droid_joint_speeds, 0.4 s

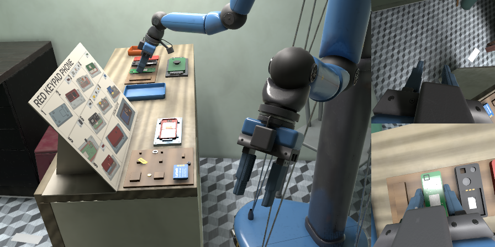R joints 39 17 73 14 -65 -30, 540 -526 29, 47 -10 -88, -21 -98 0, 47. L joints 42 0 118 0 -83 0, 425 525 171, 43 38 -82, 67 -75 0, 43. Torso joints 835. Base. Camera 608 967 592, -14 -85 -50, -98 20 -6

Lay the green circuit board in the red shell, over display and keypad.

[0.00, 0.00, 0.03, -0.01, -0.03, 0.01, 0.53, 0.00, 0.00, 0.00, 0.00, 0.00, 0.00, 0.54, 0.000, 0.000, 0.000, 0.000]
